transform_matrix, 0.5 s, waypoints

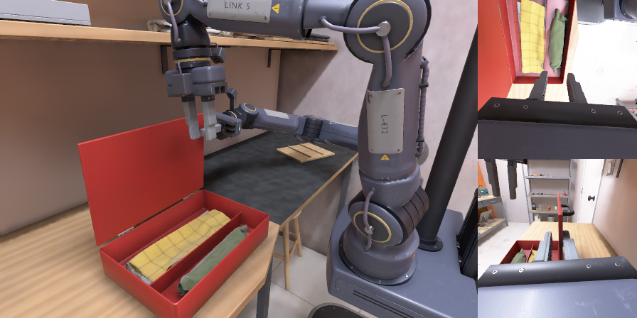R 536 202 262, 1 100 0, 99 -1 10, 17. L 395 353 317, -14 0 -99, -99 1 14, 32. Base. Camera 56 736 471, 51 -77 -38, -83 -56 2
right matrix: -0.104 0.995 0.011 0.536 0.003 -0.011 1.000 0.202 0.995 0.104 -0.002 0.262; gripper: 0.017
left matrix: -0.005 -0.991 -0.136 0.395 -1.000 0.005 0.000 0.353 0.001 0.136 -0.991 0.317; gripper: 0.032
base: 0.000 0.000 0.000

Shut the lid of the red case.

right matrix: -0.379 0.925 0.003 0.484 0.003 -0.002 1.000 0.202 0.925 0.379 -0.002 0.250
left matrix: -0.005 -0.991 -0.137 0.395 -1.000 0.005 0.001 0.353 0.000 0.137 -0.991 0.317
